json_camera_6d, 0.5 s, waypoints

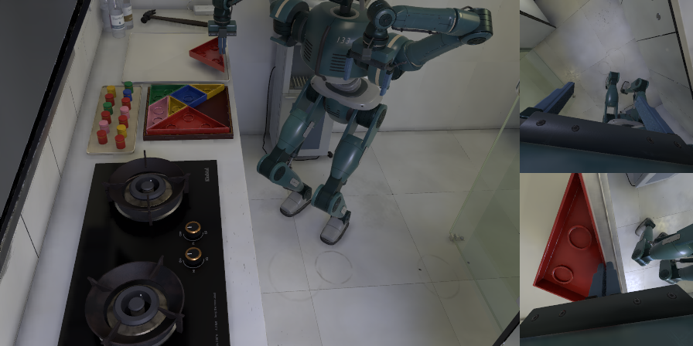R -155 -505 1966, -5 74 67, 99 -4 12, 3. L 306 -262 1396, -6 74 67, -78 -45 43, 110. Base. Camera 1021, 6 -74 -67
{"right": {"position": [-0.155, -0.505, 1.966], "rotation": [-0.113, -0.671, 0.733, 0.992, -0.037, 0.119], "gripper": 0.003}, "left": {"position": [0.306, -0.262, 1.396], "rotation": [-0.619, 0.501, -0.605, -0.783, -0.452, 0.428], "gripper": 0.110}, "base": [0.000, 0.000, 0.000]}

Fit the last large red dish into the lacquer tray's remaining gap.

{"right": {"position": [-0.147, -0.451, 1.869], "rotation": [-0.115, -0.671, 0.732, 0.992, -0.036, 0.122], "gripper": 0.000}, "left": {"position": [0.306, -0.262, 1.396], "rotation": [-0.619, 0.501, -0.604, -0.783, -0.452, 0.427], "gripper": 0.110}, "base": [0.000, 0.000, 0.000]}
